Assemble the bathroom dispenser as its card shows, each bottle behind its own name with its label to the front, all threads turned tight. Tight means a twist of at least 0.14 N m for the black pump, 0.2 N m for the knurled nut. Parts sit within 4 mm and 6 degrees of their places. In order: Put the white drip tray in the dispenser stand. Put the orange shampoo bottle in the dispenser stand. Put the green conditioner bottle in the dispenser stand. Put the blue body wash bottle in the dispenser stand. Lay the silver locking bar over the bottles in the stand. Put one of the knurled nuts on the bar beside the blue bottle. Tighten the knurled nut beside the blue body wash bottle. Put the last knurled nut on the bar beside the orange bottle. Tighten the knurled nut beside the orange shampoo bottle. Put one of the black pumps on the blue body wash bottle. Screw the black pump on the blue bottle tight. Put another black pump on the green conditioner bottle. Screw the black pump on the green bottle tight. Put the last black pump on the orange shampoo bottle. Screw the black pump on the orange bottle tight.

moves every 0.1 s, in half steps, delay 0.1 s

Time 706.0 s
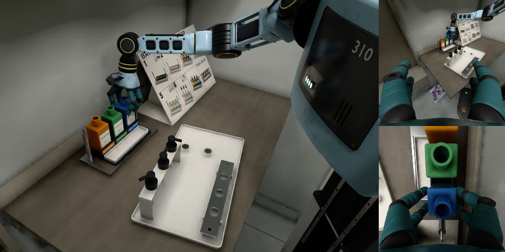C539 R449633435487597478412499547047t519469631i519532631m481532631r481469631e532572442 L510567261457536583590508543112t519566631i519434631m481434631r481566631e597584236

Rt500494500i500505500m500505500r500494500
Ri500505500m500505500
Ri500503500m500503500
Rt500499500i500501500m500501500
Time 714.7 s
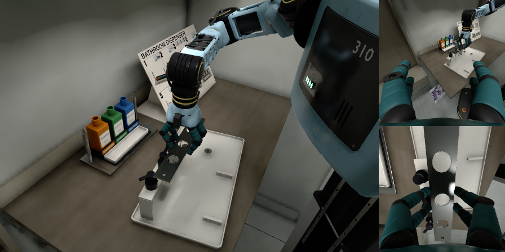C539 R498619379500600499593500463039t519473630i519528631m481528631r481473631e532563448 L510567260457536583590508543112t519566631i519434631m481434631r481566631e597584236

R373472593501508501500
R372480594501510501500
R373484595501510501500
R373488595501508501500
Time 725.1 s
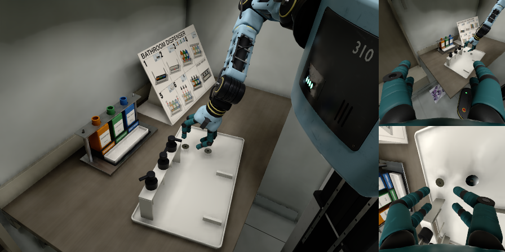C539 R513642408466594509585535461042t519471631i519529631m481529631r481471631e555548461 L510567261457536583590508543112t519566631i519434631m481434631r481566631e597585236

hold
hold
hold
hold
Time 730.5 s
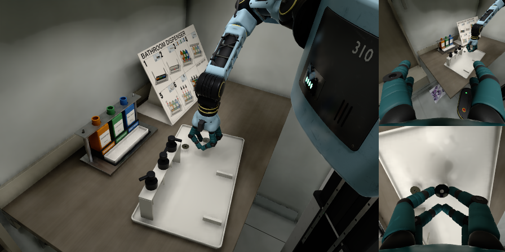C539 R519646406500600500589500455020t519482630i519518631m481507627r481494627e553549460 L510567261457536583590508543112t519566631i519434631m481434631r481566631e597585236

R395432561500544500500
R389432564500548500500
R417452548500538500500
R454472526
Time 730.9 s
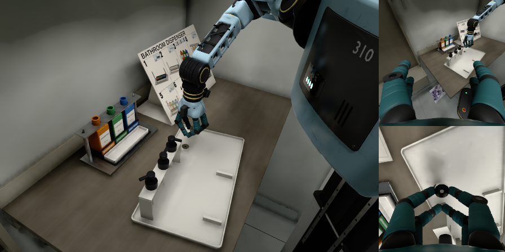C539 R505637414500600500578500438020t519482630i519518631m481507627r481494627e552545461 L510567261457536583590508543112t519566631i519434631m481434631r481566631e597585236

hold
hold
hold
hold
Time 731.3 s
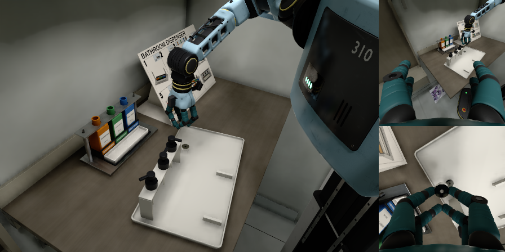C539 R499634417500600500572500431020t519482630i519518631m481507627r481494627e551544461 L510567261457536583590508543112t519566631i519434631m481434631r481566631e597585236

R463480523501520501500
R421462547501540501500
R388446565500558500500
R385442568500560500500
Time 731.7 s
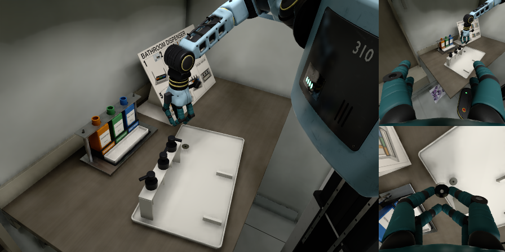C539 R494631420500600501566500425020t519482630i519518631m481507627r481494627e550545461 L510567261457536583590508543112t519566631i519434631m481434631r481566631e597585236

R417456548499544501500e471512490
R456474527e481504494
Re491498497
hold
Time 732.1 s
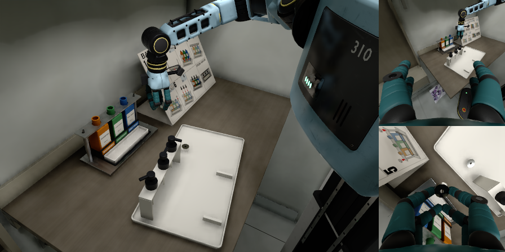C539 R479624429500600499544499410020t519482630i519518631m481507627r481494627e546547459 L510567261457536583590508543112t519566631i519434631m481434631r481566631e597584236

hold
hold
R460480523501520501500
R420462546500538500500
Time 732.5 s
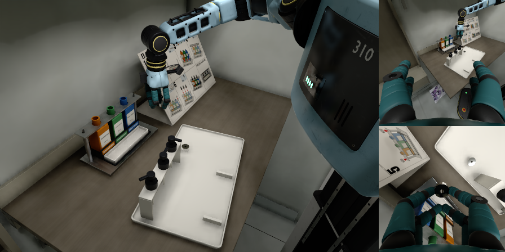C539 R479623429500600500543500410020t519482630i519518631m481507627r481494627e546547459 L510567261457536583590508543112t519566631i519434631m481434631r481566631e597584236

R389450564500550500500
R381452570500550500500
R391466565501544501500
R409484557501534501500
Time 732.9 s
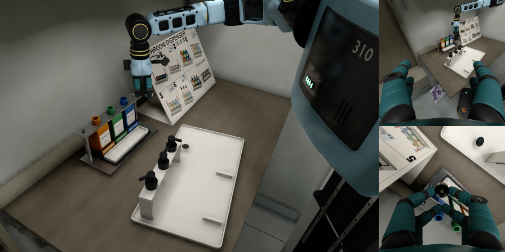C539 R463617438500600499521499402020t519482630i519518631m481507627r481494627e537552455 L510567261457536583590508543112t519566631i519434631m481434631r481566631e597584236

R442508539501524501500
R468522522501516501500
R489522509
hold
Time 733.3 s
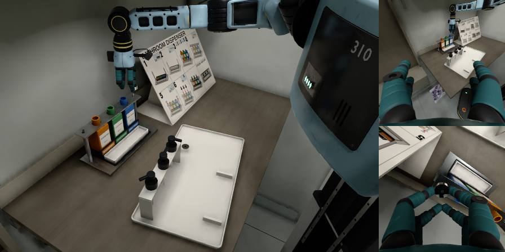C539 R451617446501600499505499400020t519482630i519518631m481507627r481494627e527555448 L510567261457536583590508543112t519566631i519434631m481434631r481566631e597584236

hold
hold
R503500500501500501500
hold
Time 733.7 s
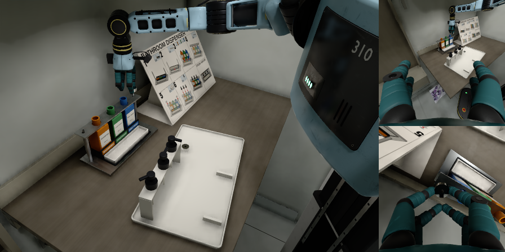C539 R450619446500600500503500400020t519482630i519518631m481507627r481494627e527556447 L510567261457536583590508543112t519566631i519434631m481434631r481566631e597584236

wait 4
R501496499
hold
hold
hold
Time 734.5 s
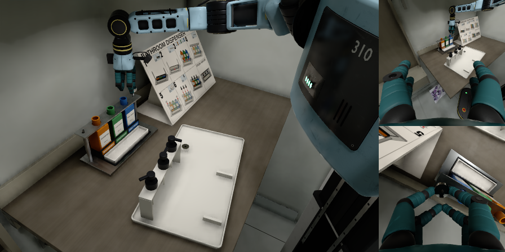C539 R450619446500600500503500400020t519482630i519518631m481507627r481494627e527556448 L510567261457536583590508543112t519566631i519434631m481434631r481566631e597584236

hold
R503502500
R504506501
R504510501
R503510500
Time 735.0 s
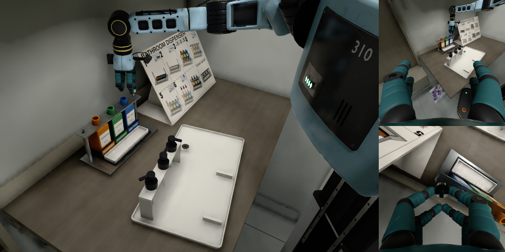C539 R451619446500600500503500400020t519482630i519518631m481507627r481494627e527556448 L510567261457536583590508543112t519566631i519434631m481434631r481566631e597584236

R503510500
R503510500
R503510500
R503510500i500483493
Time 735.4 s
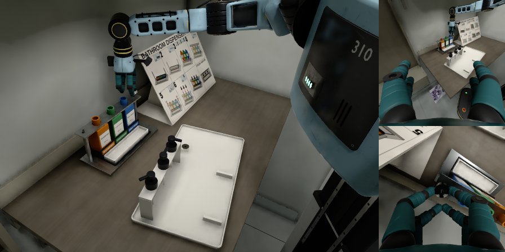C539 R451621446500600500503500400020t519482630i519518631m481507627r481494627e527556447 L510567261457536583590508543112t519566631i519434631m481434631r481566631e597584236

R504512498
R504510498
hold
R503498500
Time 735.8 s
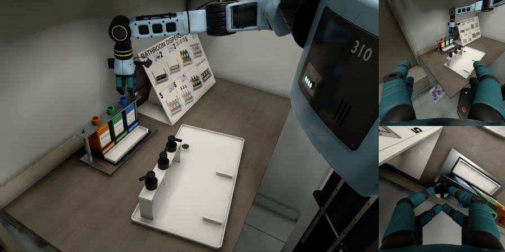C539 R451623446500600500503500400020t519482631i519517631m481507627r481494627e527557447 L510567261457536583590508543112t519566631i519434631m481434631r481566631e597584236

R504496498
hold
hold
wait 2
R504498504500540500500
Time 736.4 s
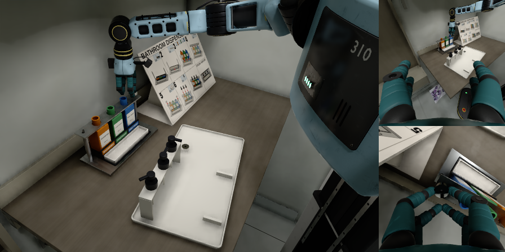C539 R451623446500600500503500400020t518481631i519517631m481507627r481494627e527557447 L510567261457536583590508543112t519566631i519434631m481434631r481566631e597584236

R505498510500580500500t500510497i500485495m500497499r500503499
R508498515500612500500
R510498515500618500500t500507498i500490496m500498499r500502499
R509498511500588500500t500502500i500496499m500499500r500501500
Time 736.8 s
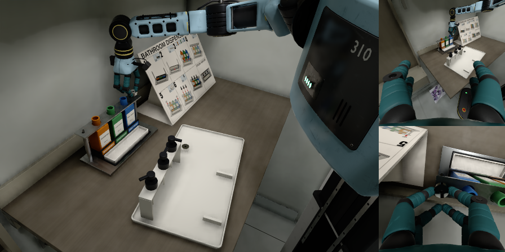C539 R451623448500600500462500407020t518481631i519517631m481507627r481494627e527557447 L510567261457536583590508543112t519566631i519434631m481434631r481566631e597584236

R507498504500550500500t500499500i500501500m500501500r500499500
Rt500497500i500503500m500503500r500497500
R501498499500508500500t500495500i500505500m500505500r500495500
R501498499t500493500i500507500m500512502r500487502
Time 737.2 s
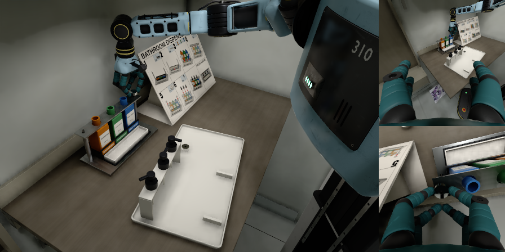C539 R452623449500600500437500423025t518479631i519520631m481509627r481492628e528558447 L510567261457536583590508543112t519566631i519434631m481434631r481566631e597584236

Rt500496500i500505500m500513503r500486503
Rt500499500m500511503r500488503
R504498498m500508502
R517498488r500496501
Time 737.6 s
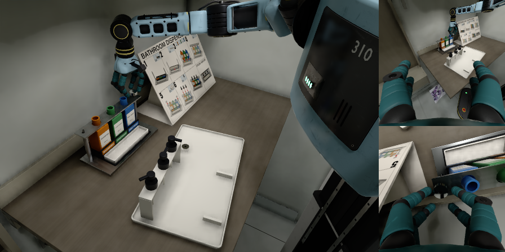C539 R452623449500600500436500423035t518474631i519525631m481521630r481478630e528558447 L510567261457536583590508543112t519566631i519434631m481434631r481566631e597584236

R528496479500492500500t501506500i500494500m500497501r500504501
R526496481500450500500t501510500i500490500
R517496488499404499500t500505500i500495500r500505500
R510498495499368499500t500505500i500495500m500495500r500506500
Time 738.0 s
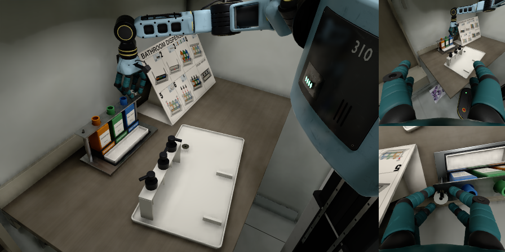C539 R455623447500600501447500415022t519481631i519519631m481520631r481480632e531558449 L510567261457536583590508543112t519566631i519434631m481434631r481566631e597584236

R504500498499352499500t500502499i500497499m500496499r500504499
R503500500500346500500t500506498i500492497m500492497r500509497
R501498499500352500500t500505500i500496500m500495500r500506500
R503498500500392500500t500503501
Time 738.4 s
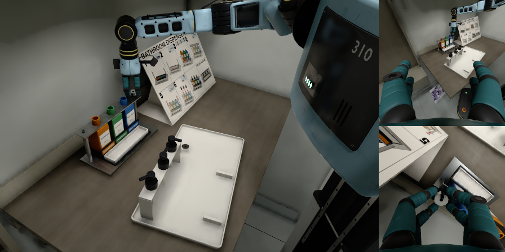C539 R455623446500600500526500403012t519486630i519514630m481514630r481487630e531557450 L510567261457536583590508543112t519566631i519434631m481434631r481566631e597584236

Rt500502501i500499501m500498501r500502501
R503498500t500504501i500497501m500496501r500504501
Rt500505500i500496500m500496500r500505500
Rt500505500i500496500m500495500r500505500
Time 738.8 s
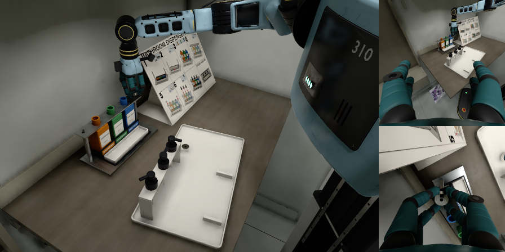C539 R455623446500600500559500419006t519490632i519512631m481511631r481491631e531556450 L510567261457536583590508543112t519566631i519434631m481434631r481566631e597584236

R501498499500506500500t500506499i500495500m500495500r500504500
R501498499500544500500m500495500e497494500
R501498499500588500500i500498501
R501498499501622501500t500504498i500495498m500494497r500507497
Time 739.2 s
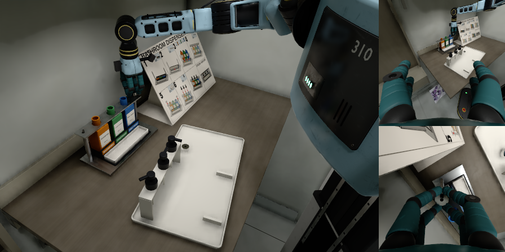C539 R455623446500600500549500413000t519494632i519508631m481507632r481493632e531556450 L510567261457536583590508543112t519566631i519434631m481434631r481566631e597584236

R501498499501636501500t500508496i500490495m500489494r500512494
R501498499500640500500t500511495i500487493m500486492r500516492
R501498499500642500500m500486493
R501498499500644500500
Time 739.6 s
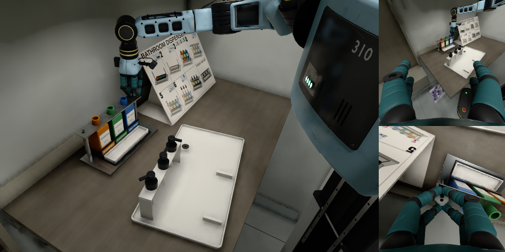C539 R455623447500600500476500403000t519495631i519506631m481506631r481495631e531557450 L510567261457536583590508543112t519566631i519434631m481434631r481566631e597584236

R501498499501644501500
R501498499501644501500
R501498499501644501500
R501498499499644501500e499504499
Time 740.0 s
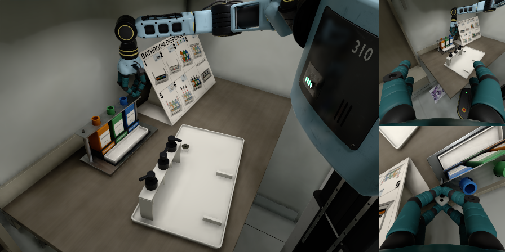C539 R455623447500600500413501451000t519495631i519506631m481506631r481495631e531558449 L510567261457536583590508543112t519566631i519434631m481434631r481566631e597584236

R501498499499642501500
R501498499500642500500
R501498499500642500500
R503498497501644501500
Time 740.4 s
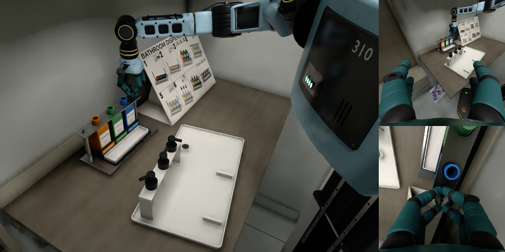C539 R455623447500600500404501529000t519495631i519506631m481506631r481495631e531559449 L510567261457536583590508543112t519566631i519434631m481434631r481566631e597584236

R503498497501644501500
R501498499501644501500e499504499
R500498497500636500500t499509496r500514493
R500498497500598500500t499504497i500492496m500491495r500509495
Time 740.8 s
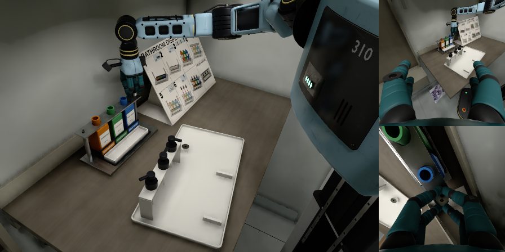C539 R455623447500600500455500589000t519495631i519507631m481506631r481495631e532560449 L510567261457536583590508543112t519566631i519434631m481434631r481566631e597584236

Rt499497499i500501499m500500498r500499498
R501498499501522501500t500492500i500506500m500506500r500492500
Rt500492501i500507501m500506500r500491500
R501498499m500506501r500492501
